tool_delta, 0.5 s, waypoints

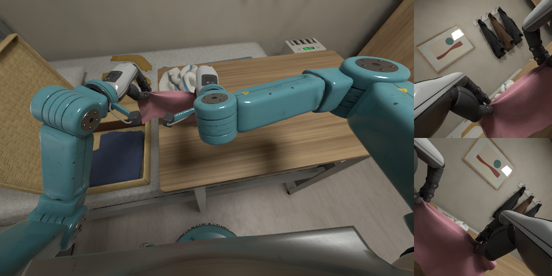R -14 309 349, -9 86 50, 4 -50 86, 0, tips 15 33 124, 21 49 125, 4 46 125. L -179 308 358, 15 86 49, -4 50 -86, 0, tips 17 -34 124, 22 -50 126, 4 -49 126. Base. Head -5 58. Camera 725, 0 85 53, 100 0 0

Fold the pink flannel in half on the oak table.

R500500500t505539481i497475486m502488492 L500500500500500500499t503462481i495527485m502514492 B500500500 E499500
